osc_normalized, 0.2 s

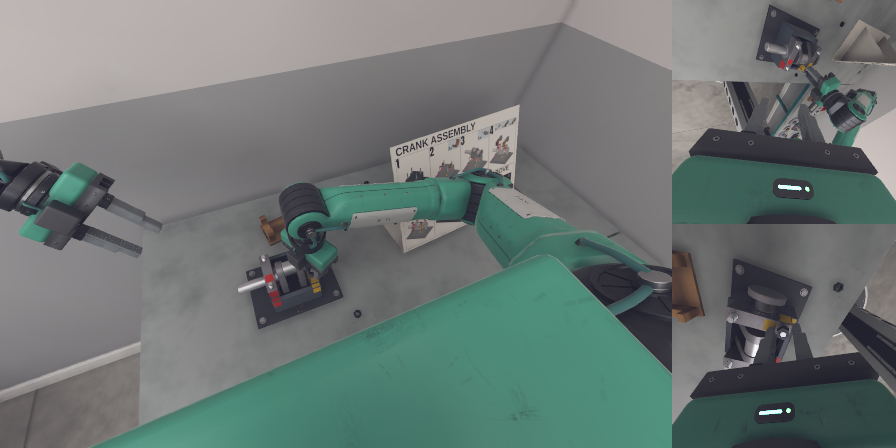R 400 -83 126, 0 0 -100, -89 -46 0, 25. L 461 170 314, -27 -56 -78, 23 -82 52, 44. Base. Head -22 54. Camera 123 -26 684, 54 -22 -81, -37 -93 0

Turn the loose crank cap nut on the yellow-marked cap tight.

[0.003, 0.005, 0.037, -0.001, 0.003, 0.669, 0.44, 0.000, 0.000, 0.000, 0.000, 0.000, 0.000, 0.20, 0.000, 0.000, 0.000, 0.000, 0.000]
